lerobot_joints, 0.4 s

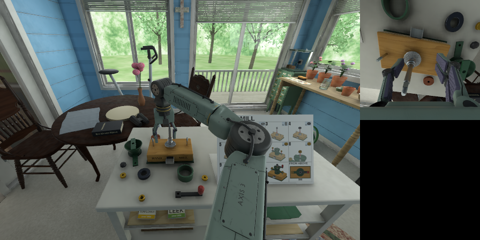R joints 27 106 -83 79 103 -98 36, 790 146 138, 3 1 -100, -32 95 0, 74. Torso joints 596. Base. Camera 246 11 551, 86 10 -50, 12 -99 0
{"j1.pos": 26.8, "j2.pos": 105.5, "j3.pos": -82.8, "j4.pos": 79.4, "j5.pos": 103.0, "j6.pos": -98.2, "j7.pos": 36.1, "grip.pos": 62, "t1.pos": 595.8, "forward.pos": 0.0, "left.pos": 0.0, "turn_left.pos": 0.0}

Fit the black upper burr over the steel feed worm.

{"j1.pos": 32.6, "j2.pos": 105.8, "j3.pos": -80.7, "j4.pos": 105.1, "j5.pos": 97.6, "j6.pos": -87.6, "j7.pos": 55.1, "grip.pos": 62, "t1.pos": 595.8, "forward.pos": 0.0, "left.pos": 0.0, "turn_left.pos": 0.0}
